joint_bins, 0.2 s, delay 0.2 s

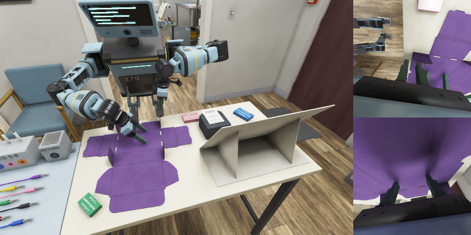R joints 116 24 -87 83 105 -60 144, 573 12 22, 0 58 -81, -100 0 0, 70. L joints 142 37 -101 114 -71 76 -20, 450 108 96, 0 -17 -99, 100 -6 1, 19. Torso joints 343. Base. Camera 1202 92 618, -77 10 -62, 15 99 -2

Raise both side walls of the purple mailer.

137 127 131 124 136 116 117 162 124 129 131 115 129 136 85 161 127 128 128 128
